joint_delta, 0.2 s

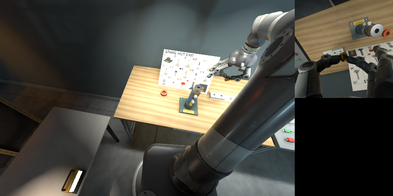R joints 35 19 8 91 -27 82 -114, 539 -268 1112, 1 -1 -100, 44 90 -1, 17, tips 0 -22 158, 30 95 176, 0 18 161, -30 96 176. Torso joints 746. Base. Head 4 55. Camera 12 162 1605, 58 4 -82, 7 -100 0

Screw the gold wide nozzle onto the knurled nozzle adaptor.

R500450535523486543342485t500508496i500501500m500487493r500500500 B500500500
